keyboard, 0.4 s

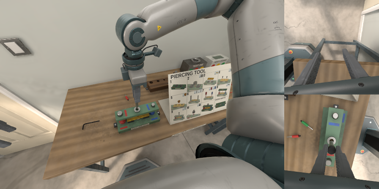R -25 336 278, 0 100 0, 30 0 -95, 21. L -566 418 131, 0 100 0, -48 0 87, 60. Base. Head -17 48. Camera 1409, 0 75 66, 100 0 0

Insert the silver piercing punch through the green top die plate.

R> a1 f10 s1 x21
